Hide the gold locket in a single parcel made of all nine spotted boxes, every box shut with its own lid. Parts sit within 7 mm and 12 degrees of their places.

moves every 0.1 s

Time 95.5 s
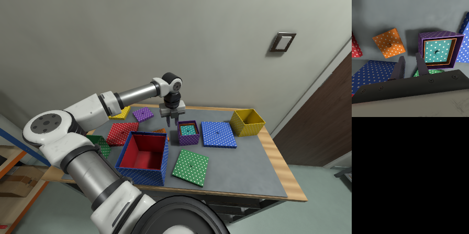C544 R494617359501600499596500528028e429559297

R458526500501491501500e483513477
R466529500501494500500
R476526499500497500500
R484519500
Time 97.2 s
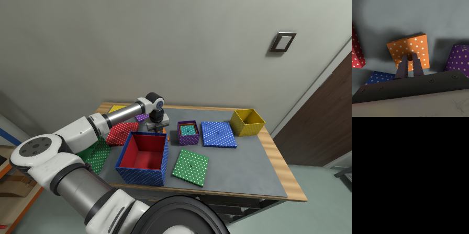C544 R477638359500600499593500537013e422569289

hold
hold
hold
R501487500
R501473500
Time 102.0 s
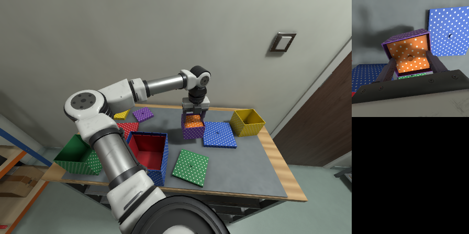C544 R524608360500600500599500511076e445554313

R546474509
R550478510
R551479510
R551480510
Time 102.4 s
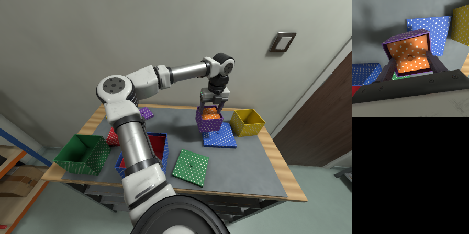C544 R545599364500600500599500511076e462548323

R551481510
R551483510500499500500
R553487510
R554491511
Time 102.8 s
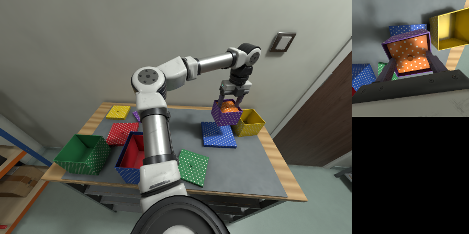C544 R566593368500600499599500512076e483545329

R554494510501500500500
R553497510
R554499510
R551502511
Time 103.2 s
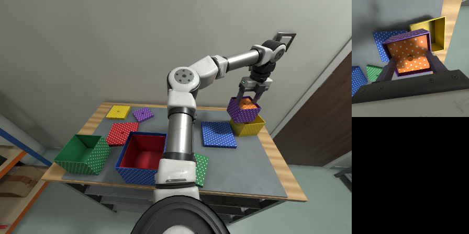C544 R588592372500600500599500512076e506547332

R547503510
R536506507
R525508505
R512506503
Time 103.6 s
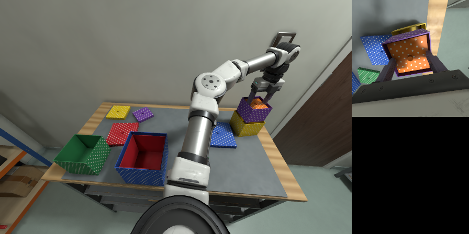C544 R602594375500600500599500512076e524550330

R504502502500500501500
hold
R499499500
R499500500
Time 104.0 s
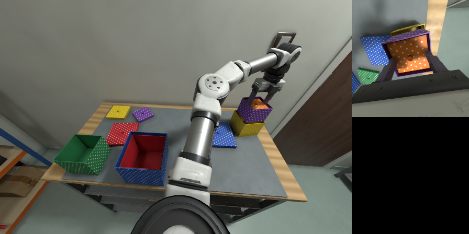C544 R602594375499600500599501512076e526551330

R500503501
R501507502500499499500
R501515501
R500523500
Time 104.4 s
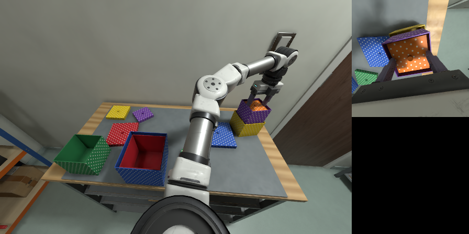C544 R603599376500600500599500513076e526552331

R499531500
R500536500
R500538500
R500537499
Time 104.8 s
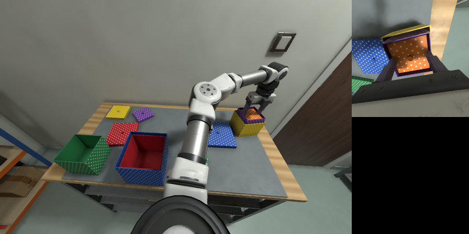C544 R603614376500600500599500513076e523559333

R499530500
R500523499
R500514500
R500507499500501500490
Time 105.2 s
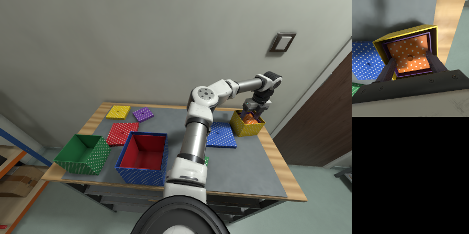C544 R603622376501600500599499513076e523563334

hold
R500503500
R500503500500500501500
hold
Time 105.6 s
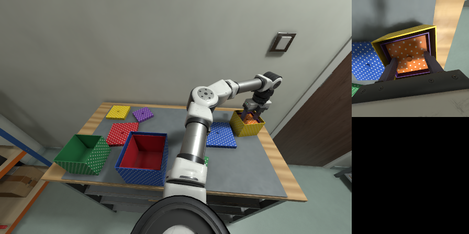C544 R603622376501600500599499513066e522563334

hold
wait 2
R499488500500500501462
R497473501
R489461503500501500500
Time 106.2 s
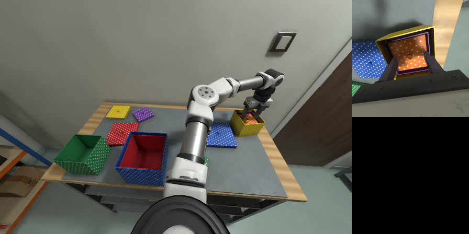C544 R602617376500600500599500513066e523561334

R477460504500503500500
R462472508500507500500
R450487510499510500500
R444497511499512500500e449500504
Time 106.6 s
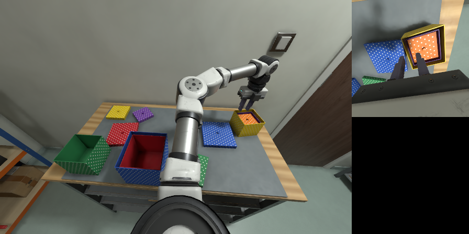C544 R588606379500600500600500504028e510554334

R444499511499513500500
R444501510499513500500
R444504511500512500500
R445507511500512500500
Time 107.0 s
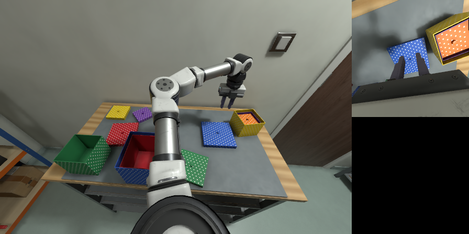C544 R565606383500600500599500486028e490555334

R445510510499512500500
R445511510499512500500
R445511510499512500500
R445511511500512500500
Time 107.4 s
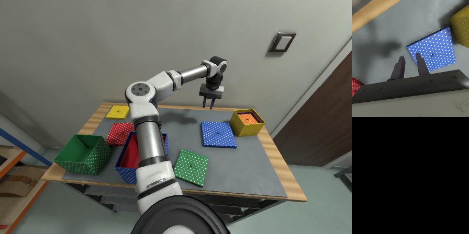C544 R542610387500600500595500469028e473557330

R445511510500512500500
R445511510500512500500
R445511510499513500500
R446511511499513500500
